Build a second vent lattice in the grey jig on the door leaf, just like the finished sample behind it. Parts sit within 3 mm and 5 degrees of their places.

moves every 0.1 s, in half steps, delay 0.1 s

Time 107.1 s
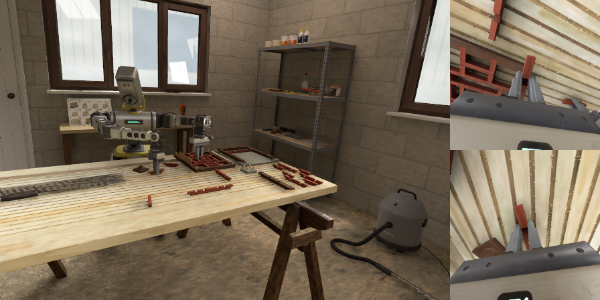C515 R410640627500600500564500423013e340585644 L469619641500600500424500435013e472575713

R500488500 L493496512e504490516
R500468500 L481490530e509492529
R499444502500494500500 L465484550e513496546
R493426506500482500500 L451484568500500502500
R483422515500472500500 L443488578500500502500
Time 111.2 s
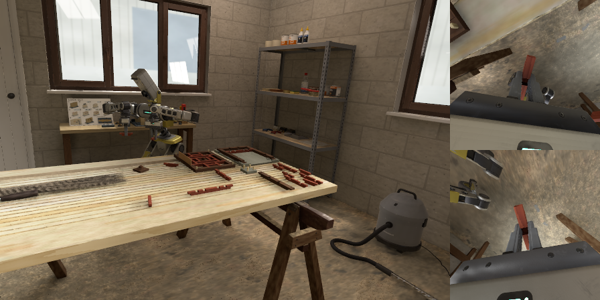C515 R322616761500600500523500403013e272574806 L379616738500600500401500515013e446575760

B428504433
B430504434
B432504436
B434504439
B436503441
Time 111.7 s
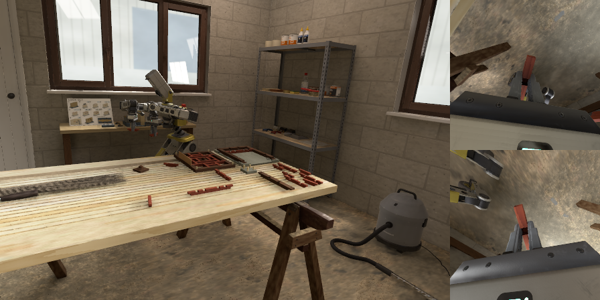C515 R323616804500600500498500400013e285574860 L372616767500600500408500539013e442575772

B439503444
B443503447
B447502450
B450502453
B454502457
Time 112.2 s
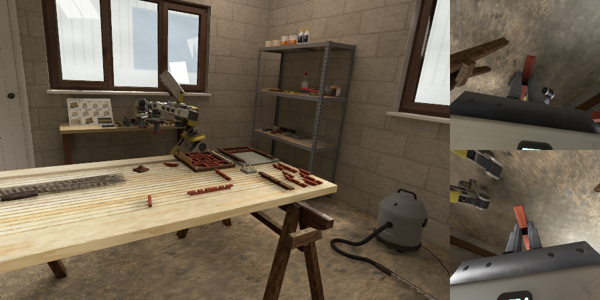C515 R331616838500600500478500402013e307574902 L372616792500600500418500557013e442575783

R501500498 B458502462
B463501466
B468500470
B473500474
L501500498 B477501479
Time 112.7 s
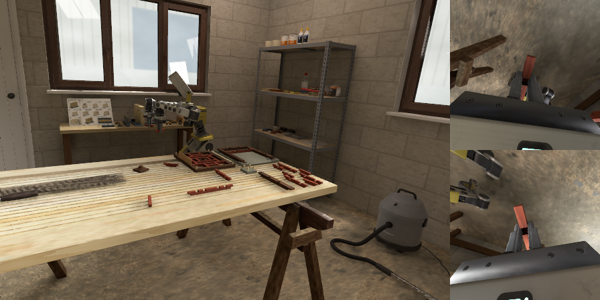C515 R340616858500600500465500406013e326574926 L374615808500600500426500567013e443575790

B482501484
B488500489
B493500493
hold
R501500498
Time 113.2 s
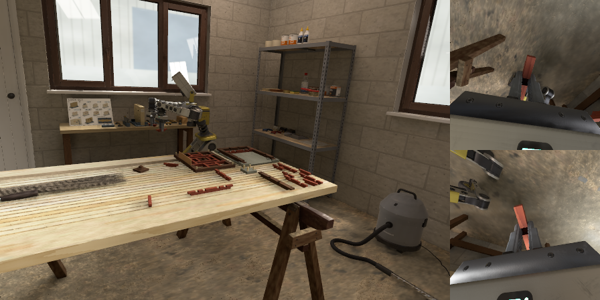C515 R344616865500600500461500408013e334574935 L376615813500600500429500571013e444576792

hold
R500500500
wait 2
B499500499
B496500496
B490500490
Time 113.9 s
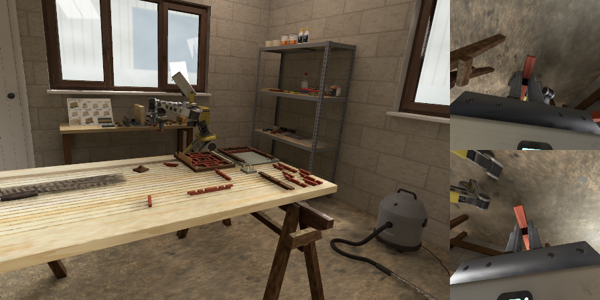C515 R344616865500600500461500408013e335574935 L376616813500600500429500571013e444576792

B484500483
B478501477
B473501471
L500500500 B467501465
R500500502 B462501460
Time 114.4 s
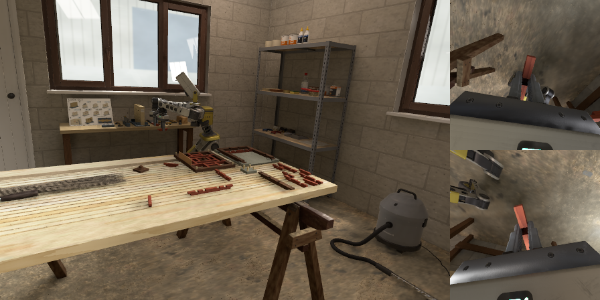C515 R350616876500600500453500412013e345574945 L378616821500600500435500576013e444576795

B457502455
B453502450
L500500502 B448502445
L499498502 B444503440
R500498502 B440504437
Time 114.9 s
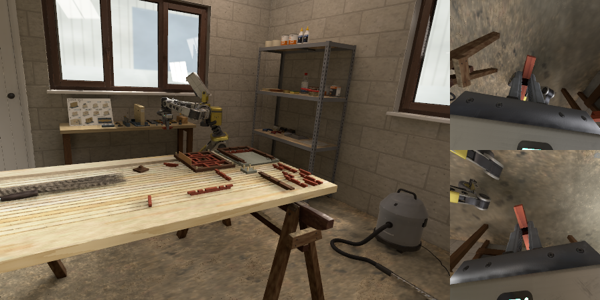C515 R370616903500600500436500423013e381574973 L385616844500600500453500588013e444575805

B437504433
B434504430
B432505428
B430505426
B429505424
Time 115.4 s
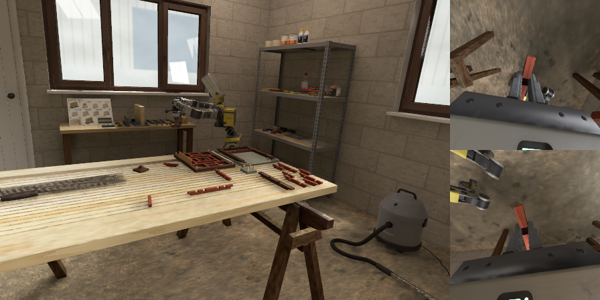C515 R402616930500600500418500443013e431574995 L400615869500600500478500597013e447575815

B427505422
B426505422
B426505422
B427506422
B428506422
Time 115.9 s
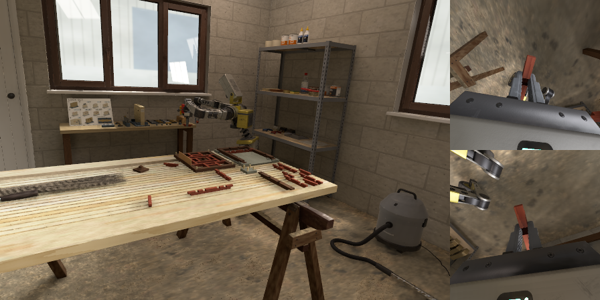C515 R440616947500600500406500467013e479574999 L422615889500600500504500600013e452575824

B429505424
B430504426
B432504428
B435504431
B438504434
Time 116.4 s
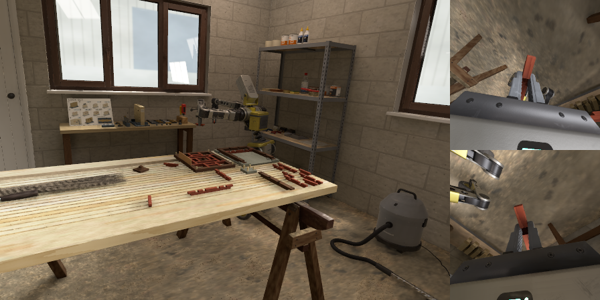C515 R483616954500600500400500494013e537574996 L450615903500600500532500595013e461575832

B441504437
B445503441
B449502446
B453502451
B458502456
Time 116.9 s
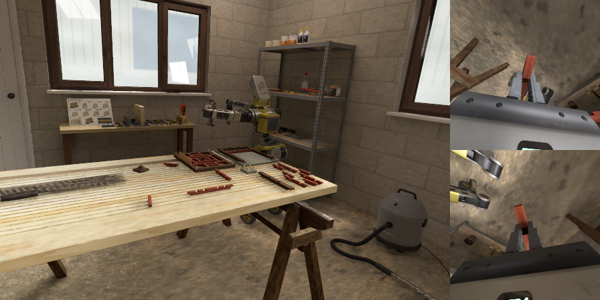C515 R518616951500600500401500517013e581574979 L474615908500600500552500585013e469575837

R498500499 L500502498 B464501461
B469501466
B474501472
B479500479
L498500500 B485500485
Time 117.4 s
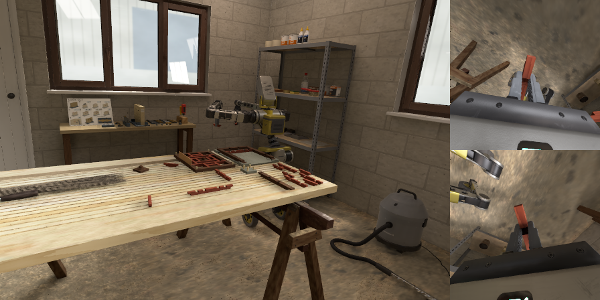C515 R537615945500600500404500529013e605574963 L488616908500600500563500578013e475576839

L498500499 B491500490
R498502500 L498500499
B495500500
B487500502
B477500502
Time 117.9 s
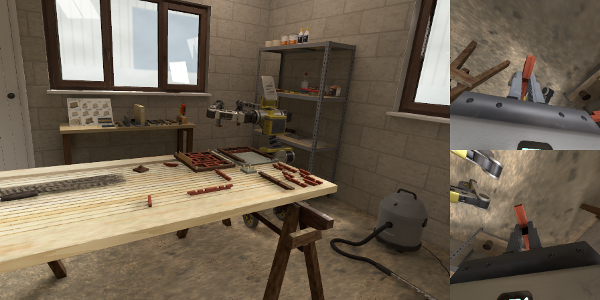C515 R541616943500600500405500532013e610574959 L491616907500600500564500576013e476576838

B468500502
B460500503
B453500504
B447500504
B442499505
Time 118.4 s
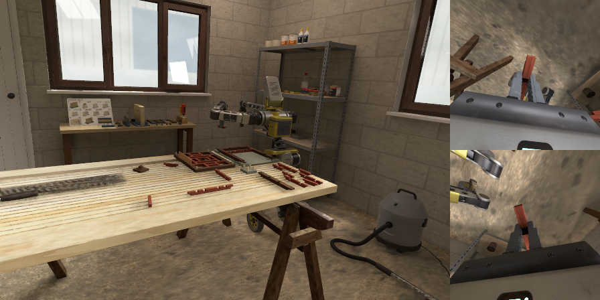C515 R549616924500600500405500530013e617574942 L500616887500600500564500577013e485576820

B437499505
B433500505
B431500505
B430500506
B431499506
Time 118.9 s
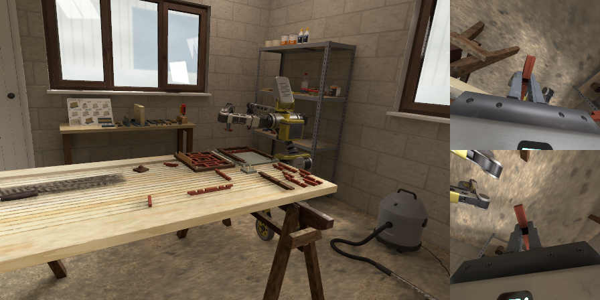C515 R565616891500600500404500529013e632574912 L516616854500600500562500578013e502576788

B432499506
B434500505
B437500505
B442500505
B447500504
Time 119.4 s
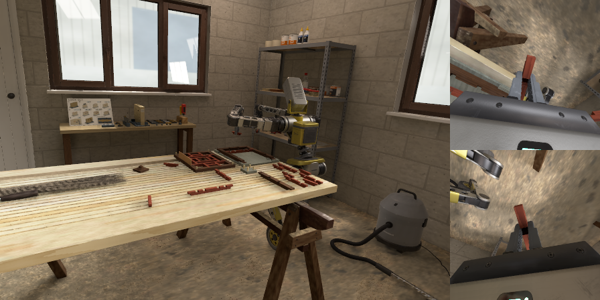C515 R581616858500600500404500527013e648574880 L533615820500600500560500580013e521576753

B454500503
B461500503
B469500503
B478500502
B487500501
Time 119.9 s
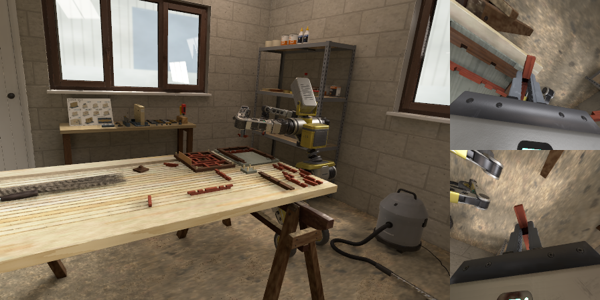C515 R591616839500600500403500525013e658574860 L544615799500600500559500580013e533576731

hold
hold
B500500500
B500500503
B501500511
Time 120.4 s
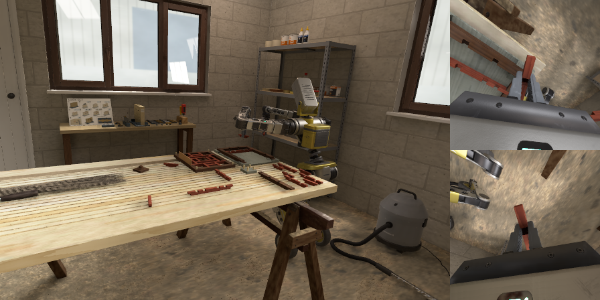C515 R592616837500600500403500525013e660574857 L545616798500600500559500580013e535576728

B503500523
L500500498 B505500534
R500500498 B507500545
R498500499 B509501554
B511501562
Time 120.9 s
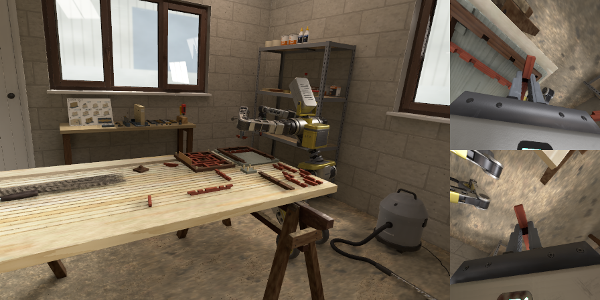C515 R581616830500600500401500514013e649574858 L539615785500600500549500587013e537576717

L500500498 B512501568
L500500498 B512500573
B513501576
B513501578
B513501578
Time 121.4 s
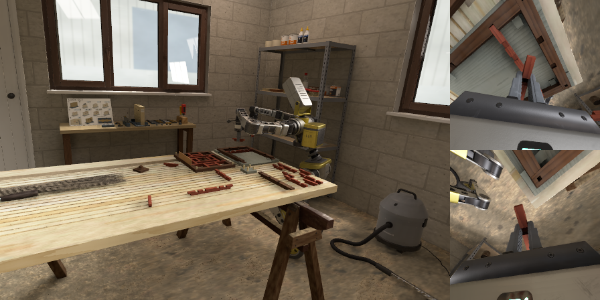C515 R561616811500600500401500487013e619574856 L532615756500600500524500597013e548576691

B513501576
B513501573
B511501568
B510500561
B509500552
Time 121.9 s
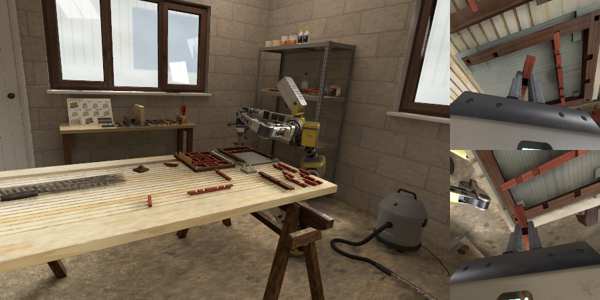C515 R546616786500600500408500460013e589574845 L533615726500600500497500600013e567576667

L499500502 B507500543
B505501533
B504500522
R500500502 B502500511
L499500502
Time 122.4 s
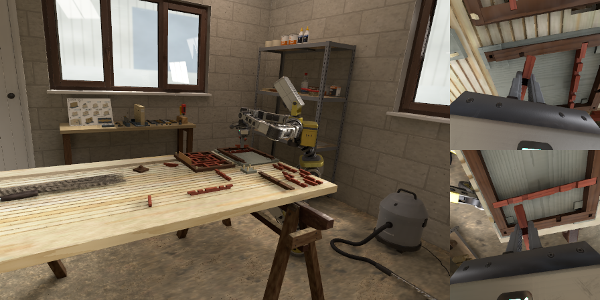C515 R541616773500600500414500449013e575574836 L536616712500600500484500599013e579576657

L500500502
hold
hold
hold
R498512499
R495528495
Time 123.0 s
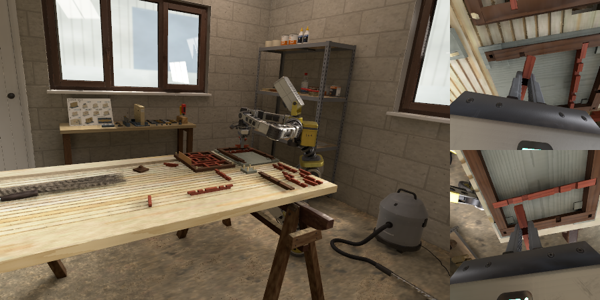C515 R541616774500600500414500449013e574574836 L536616713500600500484500599013e579576656

R494544491
R493550489
R494540491
R495524495
R498510499
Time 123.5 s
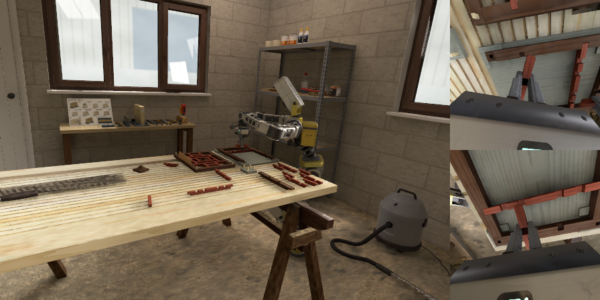C515 R539626772500600500414500449013e574579834 L536616712500600500484500599013e579576656

hold
hold
R500500500
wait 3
R500514500
R500526500
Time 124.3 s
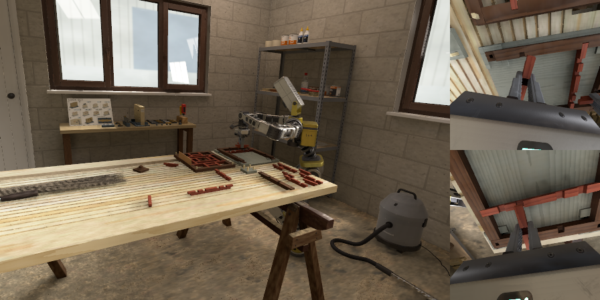C515 R539627771500600500414500449013e574580834 L536616712500600500484500599013e579576656

R500530500
R500526502
R500522500
R500520500
R500516500
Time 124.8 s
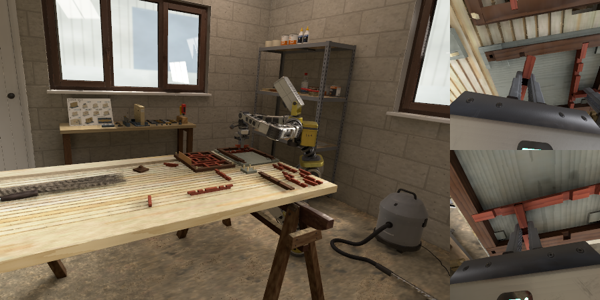C515 R539635771500600500414500449013e574583835 L536616713500600500484500599013e579576656

R500516500
R500514500502500501500
hold
hold
R500502500
hold
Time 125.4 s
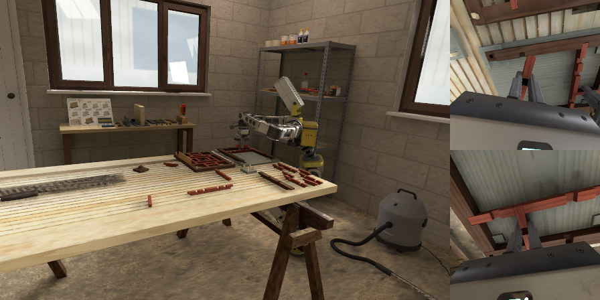C515 R539637771500600500414500448013e574585835 L536616712500600500484500599013e579576656

hold
R500502500500500500517
hold
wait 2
R500486500 L497502511500508500500
R500464500 L491506531500520500500
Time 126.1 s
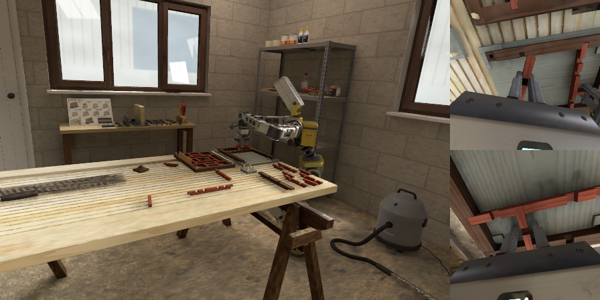C515 R539637771500600500414500448030e574585835 L536616712500600500484500599013e579576656

R513442501500504500500 L484510553500536500500
R534426504500512500500 L479514575500552500500
R562432509500518500500 L475516591500562500500
R587458511500520498500 L474516595500564500500
R600482512500520498500 L474518593500564500500
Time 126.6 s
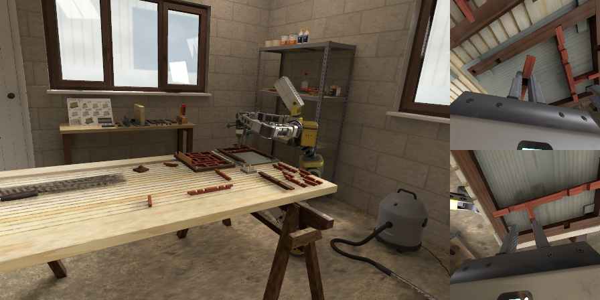C515 R547622772499600500411499455030e575577838 L531619728500600500522500598013e567575667

R604494513500522500500 L474520593502564501500
R590500513500518498500 L474524593502564501500e456500579
R562502509500512498500 L475526591500564500500
R536502505501508498500 L479524575500554502500
L486520553502538501500
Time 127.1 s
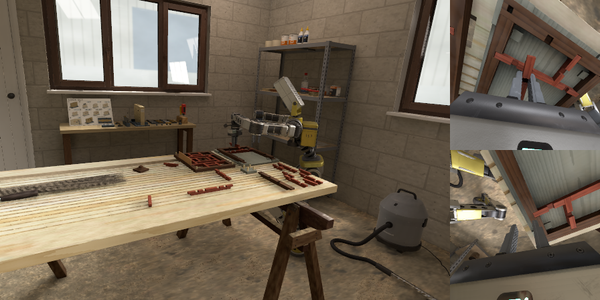C515 R570620776499600500404499470030e577577847 L524624754501600500574500568013e553576688

L491512529502522500500
hold
L499502502500502500500
L500500500
hold
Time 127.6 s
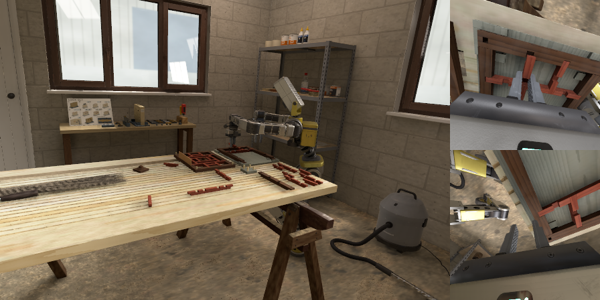C515 R572620776500600500404500472030e577577847 L522627761501600500585499552013e551577695

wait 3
L500512500
L500526500
L500530500
L500526500
L500522500
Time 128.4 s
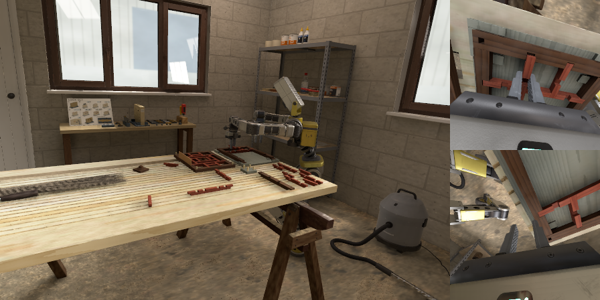C515 R572620776500600500404500472030e577577847 L522632761501600500585499552013e551579695

L500518500
L500516500
L500516500
L500510500498500500500
hold
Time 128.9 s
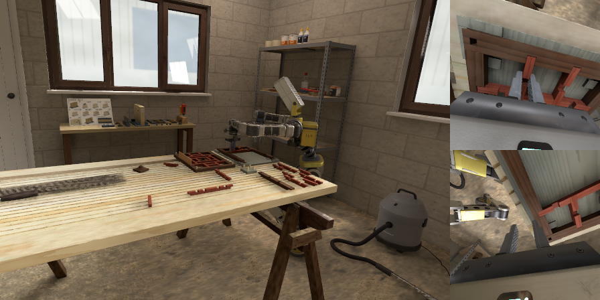C515 R572620776500600500404500472030e577577847 L522637761501600500585499552013e551581695

hold
L500502500500500500517
hold
hold
hold
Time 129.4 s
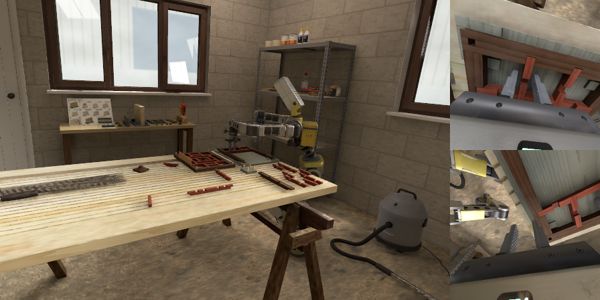C515 R572620776500600500404500472030e577577847 L522637761500600500585500552030e551582695

R500492500 L500486500
R500478500e503470503 L500464500
R502476500e505460503 L502438493500494500500
R500486500 L507418478500482500500
L516420455500472500500
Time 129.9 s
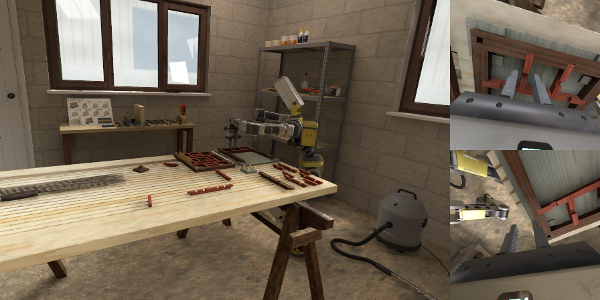C515 R572617776500600500404500472030e577572847 L522630761500600500585500553030e551578695

L525440428500468500500
L531466410500466500500
L533486401500466500500
L535498399500466500500
L535500399500466498500
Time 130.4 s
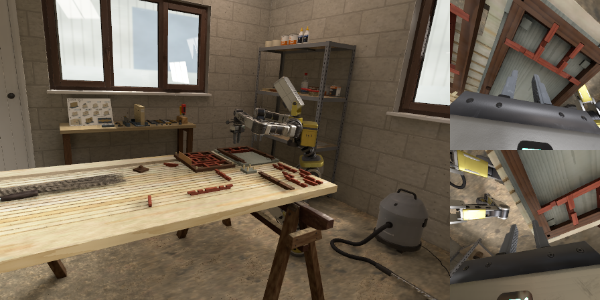C515 R572616776500600500404500472030e577571847 L529616741499600500566500576030e560574677

L535500401500466498500
L535500401500466500500
L535500399500466500500
L533500401500468498500
L529502417500472498500
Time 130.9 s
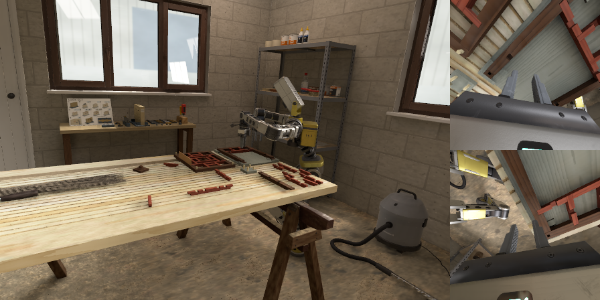C515 R572616776500600500404500472030e577571847 L539616714499600500538500592030e580577656

L521502441500480498500
L511500469498490500500
L503500489498496500500
hold
hold
